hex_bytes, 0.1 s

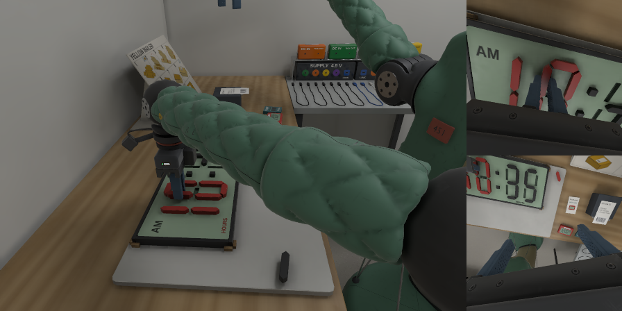R -13 42 867, 0 100 0, -33 0 94, 110. L -133 402 544, 0 100 0, 8 0 100, 13. Camera 450, -1 50 87, 100 3 0

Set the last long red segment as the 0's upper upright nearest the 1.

800800800800800800000801804817800800800FFF
